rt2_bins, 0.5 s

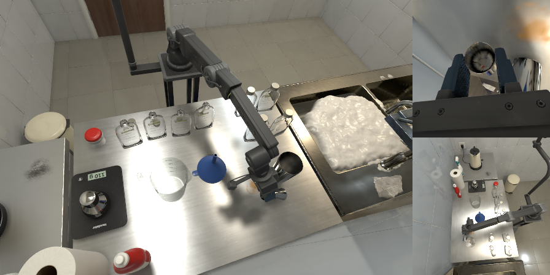R 702 137 70, 37 31 -87, -92 1 -39, 37. Camera 829 -180 770, -47 22 -86, 29 95 9

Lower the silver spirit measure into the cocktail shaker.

0 132 111 141 64 110 140 169
